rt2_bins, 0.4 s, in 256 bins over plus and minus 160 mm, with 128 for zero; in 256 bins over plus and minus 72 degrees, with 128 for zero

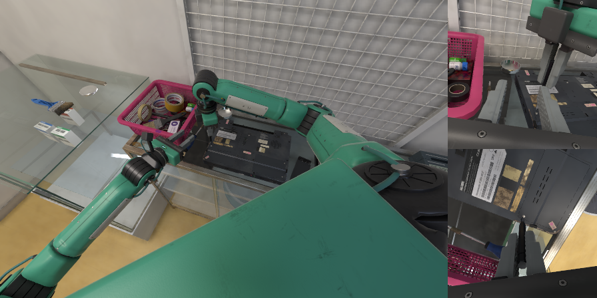R 550 -187 131, 1 0 -100, -98 21 -1, 9. L 551 -93 153, 49 -85 -17, -86 -50 0, 40. Camera 119 -33 644, 52 -26 -81, -45 -89 0

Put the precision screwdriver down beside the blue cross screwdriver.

0 127 128 128 128 128 124 255 128 128 128 128 128 128 163
